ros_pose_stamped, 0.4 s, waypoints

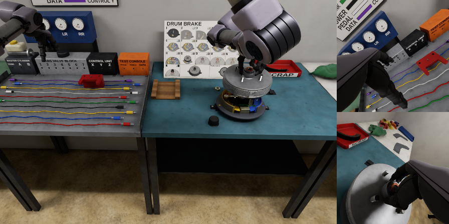R 240 -523 190, 0 1 -100, 1 -100 -1, 39, tips 14 19 124, 23 72 125, 5 74 125, -12 43 56, -28 40 51. L 334 329 221, 0 0 -100, -100 0 0, 96, tips 15 12 123, 26 -105 124, 5 -106 125, -16 -106 122, -40 -102 103. Base. Camera -586 -227 635, 78 3 -63, 3 -100 -1
right_pose: {position: {x: 0.2399, y: -0.5230, z: 0.1897}, orientation: {x: -1.000, y: -0.003, z: -0.002, w: 0.003}}
right_gripper: {position: 0.0394}
right_thumb: {thumb_x: 0.0138, thumb_y: 0.0188, thumb_z: 0.1244}
right_index: {index_x: 0.0228, index_y: 0.0722, index_z: 0.1251}
right_middle: {middle_x: 0.0050, middle_y: 0.0742, middle_z: 0.1253}
right_ring: {ring_x: -0.0118, ring_y: 0.0430, ring_z: 0.0560}
right_little: {little_x: -0.0278, little_y: 0.0402, little_z: 0.0512}
left_pose: {position: {x: 0.3343, y: 0.3294, z: 0.2208}, orientation: {x: -0.707, y: 0.707, z: 0.001, w: 0.001}}
left_gripper: {position: 0.0960}
left_thumb: {thumb_x: 0.0150, thumb_y: 0.0120, thumb_z: 0.1231}
left_index: {index_x: 0.0259, index_y: -0.1054, index_z: 0.1244}
left_middle: {middle_x: 0.0050, middle_y: -0.1062, middle_z: 0.1253}
left_ring: {ring_x: -0.0161, ring_y: -0.1063, ring_z: 0.1217}
left_little: {little_x: -0.0397, little_y: -0.1020, little_z: 0.1032}
base: {forward: 0.0000, left: 0.0000, turn_left: 0.000}

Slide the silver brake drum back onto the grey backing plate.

right_pose: {position: {x: 0.2407, y: -0.5194, z: 0.1942}, orientation: {x: -1.000, y: 0.001, z: -0.002, w: 0.003}}
right_gripper: {position: 0.0255}
right_thumb: {thumb_x: 0.0233, thumb_y: 0.0778, thumb_z: 0.0900}
right_index: {index_x: 0.0199, index_y: 0.0402, index_z: 0.1121}
right_middle: {middle_x: 0.0050, middle_y: 0.0425, middle_z: 0.1099}
right_ring: {ring_x: -0.0117, ring_y: 0.0430, ring_z: 0.0560}
right_little: {little_x: -0.0273, little_y: 0.0394, little_z: 0.0512}
left_pose: {position: {x: 0.3346, y: 0.3277, z: 0.2206}, orientation: {x: -0.707, y: 0.707, z: 0.000, w: 0.000}}
base: {forward: 0.0001, left: 0.0000, turn_left: 0.000}
